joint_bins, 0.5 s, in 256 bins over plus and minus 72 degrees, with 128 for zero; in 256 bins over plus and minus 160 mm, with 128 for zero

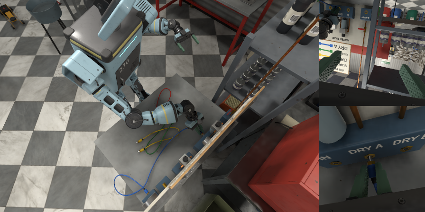R joints 65 9 -61 66 10 -74 68, 655 -114 65, 64 -20 -75, -29 -96 1, 15. L joints -21 26 37 136 -88 45 -49, 350 353 234, 86 -48 -15, 50 87 8, 110. Torso joints 498. Base. Camera 607 -501 1096, -23 37 -90, 87 48 -3

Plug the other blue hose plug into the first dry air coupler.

131 125 129 116 130 135 124 0 129 129 127 128 127 128 129 255 128 128 128 128
